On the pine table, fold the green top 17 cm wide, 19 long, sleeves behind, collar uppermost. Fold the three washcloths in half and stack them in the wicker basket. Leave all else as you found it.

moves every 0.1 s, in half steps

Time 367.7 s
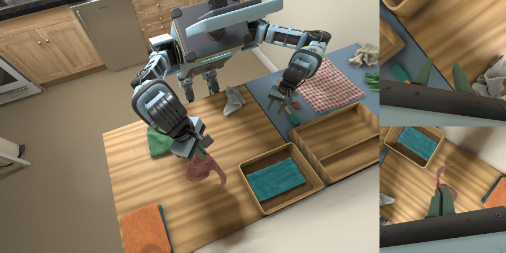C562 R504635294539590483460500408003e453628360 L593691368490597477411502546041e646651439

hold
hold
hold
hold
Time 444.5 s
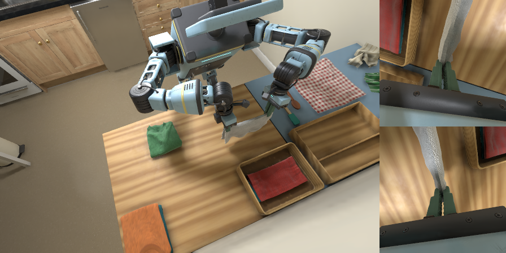C562 R533682340519597484533478408005e447640357 L580681358493596474461521590006e636640429

R536466456483502493500 L538466457481496493500
R542468448481502493500 L541470449481498493500
R542470448481502493500 L544470448481498493500
R541468449480502492500 L543468450482496491500
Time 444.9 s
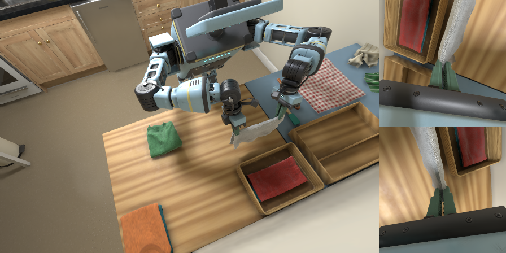C562 R542674330524592470530464412005e454638357 L589672348499592460461536585006e636639429

R539470449480502492500 L541472449482496491500
R539480438480504492500e532490502 L539482438481496493500e491496495
R539492427481504493500e533496502 L539494427480496492500e488500487
R537496422481502493500 L539498423480496492500e483506478
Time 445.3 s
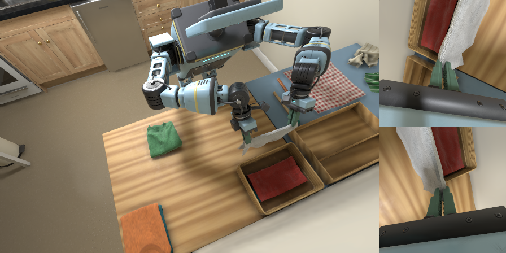C562 R551669317528586457526450417005e461636357 L598668335506585448461550577006e634638428

R537498422480502492500 L538498425481498493500e483510478
R537496422480502492500 L538498425481498493500
R536498424480502492500 L538498425480496492500
R529504432480502492500 L531504433480496492500
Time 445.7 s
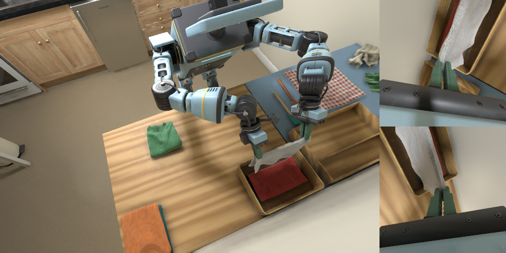C562 R559668301532577445521438425005e470639357 L606667318511577437462562569005e630641422

R524508439480504492500 L525508441480496492500
R520510443480504492500 L522510444480496492500
R521510446480502492500 L522510444480496492500
R520510443480502492500 L524510445480496492500e481514482
